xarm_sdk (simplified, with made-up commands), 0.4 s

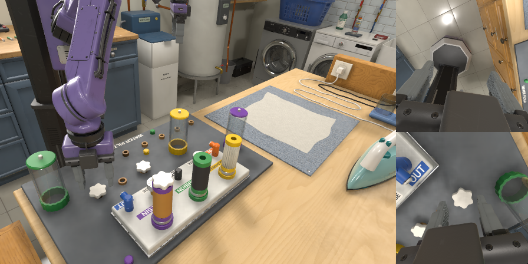R 142 -657 63, 0 0 -100, -100 -4 0, 51. L 417 -75 247, 0 0 -100, 0 -100 0, 94. Base. Camera 244 -1114 509, 23 79 -56, 97 -22 8
right.set_servo_cartesian([142.2, -657.2, 62.9, -180.0, 0.1, -87.6])
right.set_gripper_position(457)
left.set_servo_cartesian([417.0, -74.9, 247.2, 180.0, 0.1, 0.1])
left.set_gripper_position(850)
base.move(0.0, 0.0, 0.0)

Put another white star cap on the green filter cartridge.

right.set_servo_cartesian([141.6, -657.3, 57.1, -179.9, 0.0, -87.5])
left.set_servo_cartesian([416.9, -74.8, 247.2, 180.0, 0.1, 0.1])
